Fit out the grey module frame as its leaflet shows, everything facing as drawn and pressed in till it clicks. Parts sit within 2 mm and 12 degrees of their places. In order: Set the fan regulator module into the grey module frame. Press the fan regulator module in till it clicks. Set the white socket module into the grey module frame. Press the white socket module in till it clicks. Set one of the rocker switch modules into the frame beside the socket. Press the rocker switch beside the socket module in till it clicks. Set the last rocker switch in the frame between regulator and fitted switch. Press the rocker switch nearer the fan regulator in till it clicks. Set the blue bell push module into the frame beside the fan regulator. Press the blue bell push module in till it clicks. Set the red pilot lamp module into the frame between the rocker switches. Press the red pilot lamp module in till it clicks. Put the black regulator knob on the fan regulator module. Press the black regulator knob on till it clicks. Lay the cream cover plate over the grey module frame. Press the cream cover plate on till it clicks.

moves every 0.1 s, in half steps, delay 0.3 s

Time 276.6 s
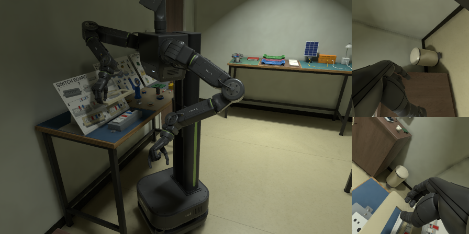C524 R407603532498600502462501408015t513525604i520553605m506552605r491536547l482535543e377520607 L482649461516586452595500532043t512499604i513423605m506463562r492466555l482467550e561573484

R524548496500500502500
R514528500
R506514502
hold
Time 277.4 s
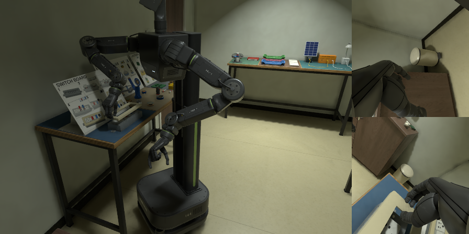C524 R417621529497600502462501408015t513525604i520552605m506552605r491536547l482535543e377539594 L482649461516586452595500532043t512499604i513423605m506463562r492466555l482467550e561573484

R504514510496500506500
R508520512496500508500 L500498502
R508522510496498506500
R506520508496498504500
R504516506
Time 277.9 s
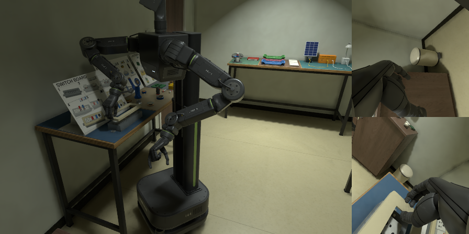C524 R417623530495600500462498408015t513525604i520552605m506552605r491536547l482535543e377542594 L482649461516586452595500532043t512499604i513423605m506463562r492466555l482467550e561572484

R502512504
hold
hold
hold
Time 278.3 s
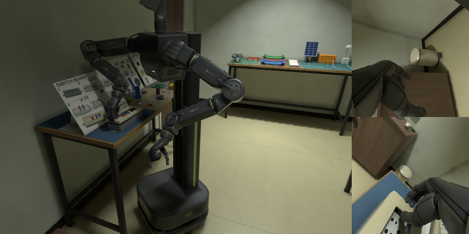C524 R418626531493600499463496407015t513525604i520552605m506552605r491536547l482535543e377546594 L482649461516586452595500532043t512499604i513423605m506463562r492466555l482467550e561573484

hold
R502502504498500502500
R502504504496500504500e504508494
R504508504492500506500e500514500
R504508502490500506500e502518500
R502508502
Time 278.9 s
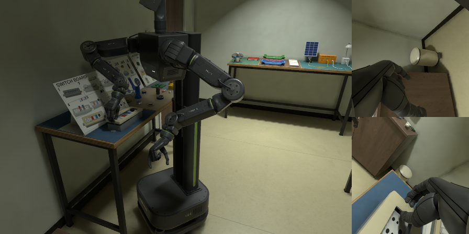C524 R418626531492600498463495407015t513525604i520552605m506552605r491536547l482535543e377547594 L482649461516586452595500532043t512499604i513423605m506463562r492466555l482467550e561573484

R500504500
hold
hold
hold
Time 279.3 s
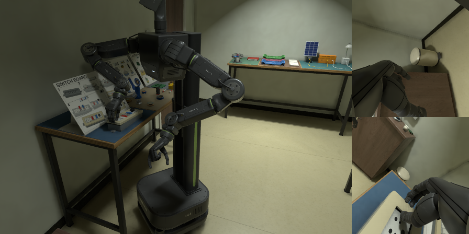C524 R418627531490599494463490408015t513525604i520552605m506552605r491536547l482535543e378549594 L482649461516586452595500532043t512499604i513423605m506463562r492466555l482467550e561572484

R496506500t501509497i499497499m499496498
R496508498498498500500t500501500i500501500m500500501
Rt500499500m500501500
Rt500499500i500502500m500502500
Rt500498500i500502500m500503499
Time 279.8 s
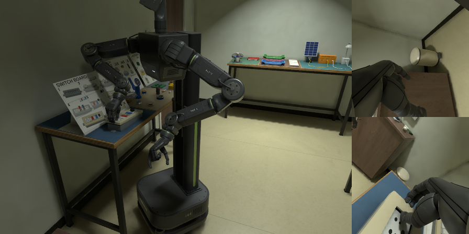C524 R418627531490599493463490408017t513523604i520553605m505553605r491536547l482535543e378549594 L482649461516586451595500532043t512499604i513423605m506463562r492466555l482467550e561573484

R496504500t500497500i500503500m500503500
R498498502t500491501i500508500m500509500r500499503l500499503
R500492504500496502500t499483501i500514501m500514501
R504486512502490500500t499475500i500517500m500517500r500499506l501498505
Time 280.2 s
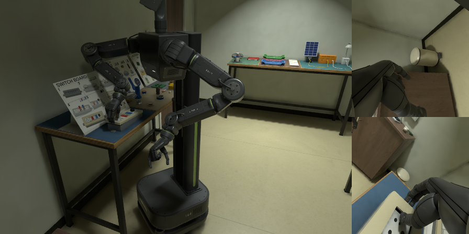C524 R418627530490599493464490407021t513522603i520556605m506556605r491536547l482535543e378549594 L482649461516586451595500532043t512499604i513423605m506463562r492466555l482467550e561573484

R508482522502480500500t499471498i500518500m500518500r500500504l500500503e492482528
R514484532504470498500t500486499i500513500m500513500r500500502l500500502e489486546
R517488540504460498500t500498500r500500502l500500501e489492562
R517494544504456496500t500505501e489492570
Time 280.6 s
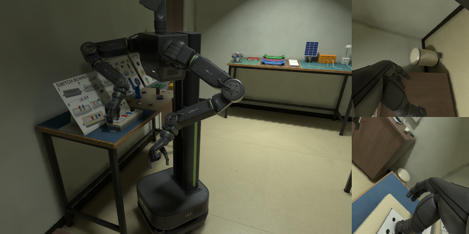C524 R418626531490599493468491406065t513498604i520575605m506575605r491534552l482534547e377547596 L481649461516586452595500532043t512499604i513423605m506463562r492466555l482467550e561573484

R517496546504452496500l501500501e493492570
R517496546506452496500r500500501e495488564
R519496546506452496500l500500501e497486560
R519496546506452496500e499480548
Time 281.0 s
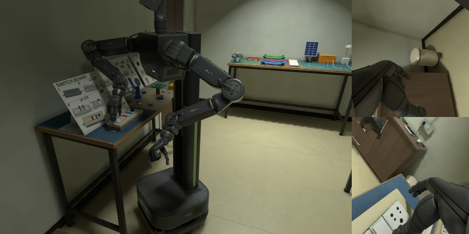C524 R421624538493600494491493401073t512496604i520582606m506582606r491534554l482534548e375545606 L482649461516586452595500532043t512499604i513423605m506463562r492466555l482467550e561573484

R519498546506452496500r500499501e499474538
R519498546506452496500e500470530
R519496544506454496500e500462518
R517496542506456496500e500460510
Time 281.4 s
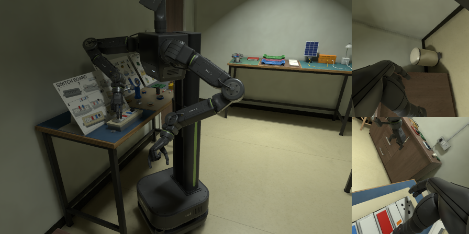C524 R424624545496600496516496401073t512497604i520582606m506582606r491534555l482534549e375543613 L482649461516586452595500532043t512499604i513423605m506463562r492466555l482467550e561572484

R517498540506458496500
R514498532504466498500
R510498524504476498500
R506498514
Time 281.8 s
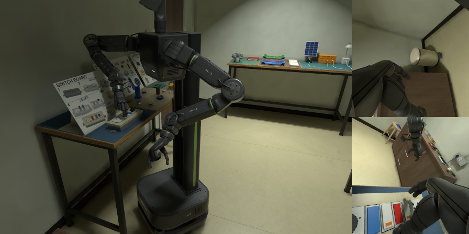C524 R427624553499600498544499410073t512497604i520582606m506582606r491533556l481534549e375537618 L481649461516586451595500532043t512499604i513423605m506463562r492466555l482467550e561573484

R504500508502494500500
R502500504
hold
hold
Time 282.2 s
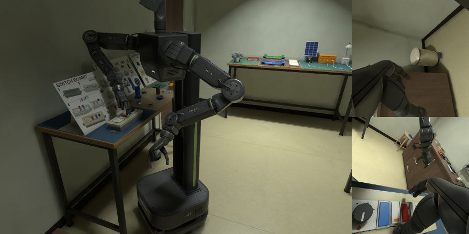C524 R429623556500600500553500415073t512497604i520582606m506582606r491533556l481534549e375532616 L481649461516586452595500532043t512499604i513423605m506463562r492466555l482467550e561573484

R502506502
R504514502500500498500
R506524502
R504530504
R504530504
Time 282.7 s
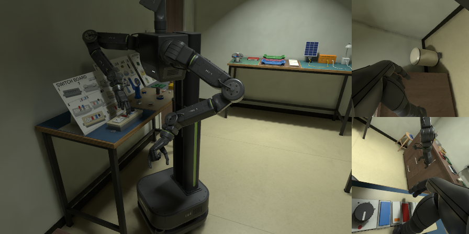C524 R429624556499600500554500416073t512497604i520582606m506582606r491533556l481534549e375533615 L482649461516586452595500532043t512499604i513423605m506463562r492466555l482467550e561573484

R502528502
R502522502
R500520502
hold
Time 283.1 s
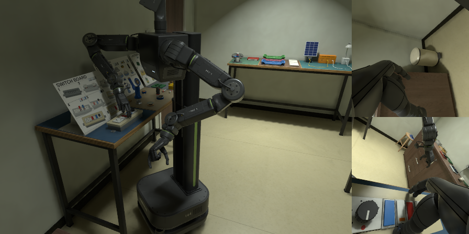C524 R429629556500600500554500416073t512497604i520582606m506582605r491533556l481534549e375538616 L481649461516586452595500532043t512499604i513423605m506463562r492466555l482467550e561573484

Rm500502501
hold
Rt501502501m500503502
hold
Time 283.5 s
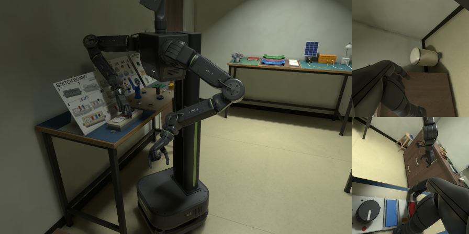C524 R430629556500600499554499416073t512495604i520582606m505580604r491533556l481534549e375539616 L482649461516586451595500532043t512499604i513423605m506463562r492466555l482467550e561573484

Rt501503501m500504502
R498514504t501497500i500506499m500510502
R498508504t501494499i500507499m500515501
R498504504t502492498i500508498m500517501
R500500502504500500500t501493498i500503499m500518500
R502496500t500497499m500517499
R502492498t499500500i500501500m500508498
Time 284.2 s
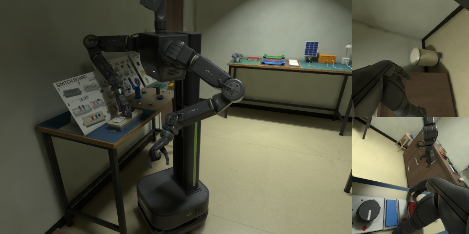C524 R429629556501600498554498416080t513493604i520588605m505582605r491533556l481534549e375539617 L482649461516586451595500532043t512499604i513423605m506463562r492466555l482467550e561573484

R502486500i500501500m500496500
R500480500m500491500
R500470498
R498456490m500496500
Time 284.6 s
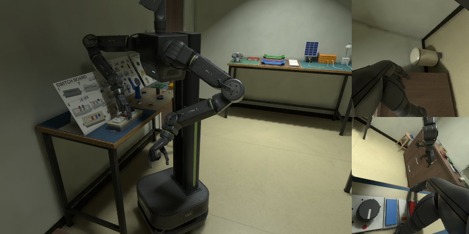C524 R429629556501600500554500416081t513488603i520589604m505599605r491533556l481534549e375537615 L481649461516586452595500532043t512499604i513423605m506463562r492466555l482467550e561573484

R496438476
R495424458
R495414438
R493412418
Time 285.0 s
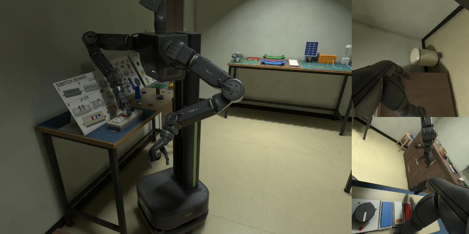C524 R429623555500600500554500416081t513489603i520588605m505591605r491533556l481534549e375530613 L481649461516586451595500532043t512499604i513423605m506463562r492466555l482467550e561573484

R493416408
R493422408
R495436424
R497452444
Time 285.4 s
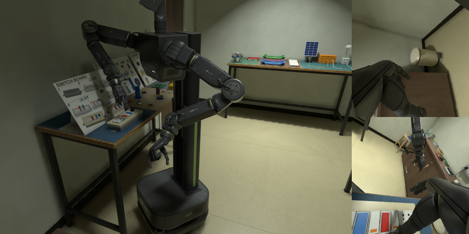C524 R428609544500600500554500416081t513489603i520588605m505590605r491533556l481534549e381512602 L482649461516586451595500532043t512499604i513423605m506463562r492466555l482467550e561573484

R499470466
hold
hold
hold
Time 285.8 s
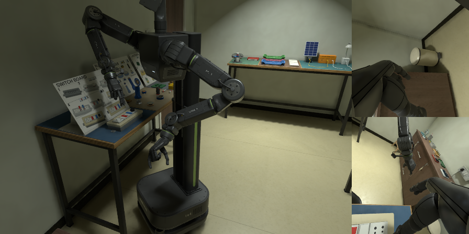C524 R427599531500600501554500416081t513489603i520588605m505590605r491533556l481534549e390498591 L482649461516586452595500532043t512499604i513423605m506463562r492466555l482467550e561573484

hold
hold
hold
hold
